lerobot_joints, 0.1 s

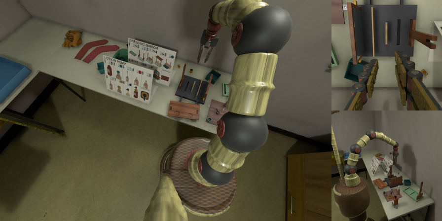R joints 3 24 21 75 0 61 14, 691 -35 336, -1 0 -100, 29 96 0, 30. Torso joints 318. Base. Head 2 67. Camera 38 193 986, 39 1 -92, 3 -100 0
{"j1.pos": 3.2, "j2.pos": 24.0, "j3.pos": 20.9, "j4.pos": 74.5, "j5.pos": 0.1, "j6.pos": 61.1, "j7.pos": 13.7, "grip.pos": 22, "t1.pos": 318.5, "forward.pos": 0.0, "left.pos": 0.0, "turn_left.pos": 0.0, "pan.pos": 1.6, "tilt.pos": 66.8}

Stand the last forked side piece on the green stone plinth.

{"j1.pos": -1.6, "j2.pos": 25.0, "j3.pos": 20.9, "j4.pos": 73.7, "j5.pos": 0.7, "j6.pos": 60.9, "j7.pos": 19.1, "grip.pos": 22, "t1.pos": 318.5, "forward.pos": 0.0, "left.pos": -0.1, "turn_left.pos": 0.0, "pan.pos": 1.6, "tilt.pos": 66.8}
